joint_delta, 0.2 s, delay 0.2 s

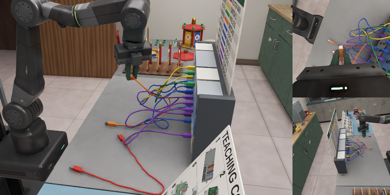R joints 4 25 53 16 110 -119, 530 -41 221, -12 26 -96, 88 48 2, 13. Torso joints 253. Base. Camera 699 -855 591, -13 87 -48, 99 14 0

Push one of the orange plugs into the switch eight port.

R571492504585442759487 B500500500
